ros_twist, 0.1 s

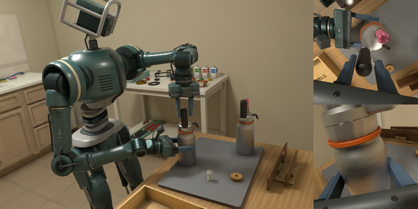R 449 34 104, 66 74 -16, 75 -66 0, 74. L 464 -2 259, -1 -2 -100, 75 66 -2, 36. Base. Camera 909 -864 631, -52 79 -32, 85 53 -9

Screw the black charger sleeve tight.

right_twist: {linear: {x: 0.000, y: 0.000, z: 0.000}, angular: {x: 0.00, y: 0.00, z: 0.00}}
right_gripper: {position: 0.066}
left_twist: {linear: {x: 0.000, y: 0.000, z: 0.000}, angular: {x: 0.00, y: 0.05, z: 2.25}}
left_gripper: {position: 0.036}
cmd_vel: {linear: {x: 0.000, y: 0.000}, angular: {z: 0.00}}
